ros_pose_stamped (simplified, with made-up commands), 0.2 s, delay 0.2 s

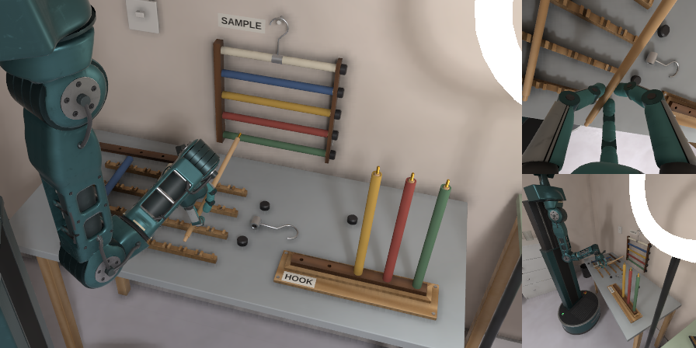R 301 216 828, 28 19 -94, 75 -65 9, 15, tips 0 -15 156, 14 8 153, -14 8 153. Base. Camera 139 -746 1759, 23 73 -64, 96 -29 2
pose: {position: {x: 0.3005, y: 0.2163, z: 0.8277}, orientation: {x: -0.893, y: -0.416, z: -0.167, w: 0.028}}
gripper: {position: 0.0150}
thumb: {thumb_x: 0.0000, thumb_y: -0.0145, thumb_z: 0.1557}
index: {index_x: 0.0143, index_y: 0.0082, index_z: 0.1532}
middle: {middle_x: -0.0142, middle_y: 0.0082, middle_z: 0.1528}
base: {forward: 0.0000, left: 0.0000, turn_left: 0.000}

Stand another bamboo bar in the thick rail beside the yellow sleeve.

pose: {position: {x: 0.3616, y: 0.1794, z: 0.8379}, orientation: {x: -0.885, y: -0.349, z: -0.305, w: 0.043}}
gripper: {position: 0.0001}
thumb: {thumb_x: 0.0000, thumb_y: 0.0006, thumb_z: 0.1489}
index: {index_x: 0.0055, index_y: 0.0029, index_z: 0.1487}
middle: {middle_x: -0.0050, middle_y: 0.0029, middle_z: 0.1483}
base: {forward: 0.0003, left: 0.0000, turn_left: 0.000}
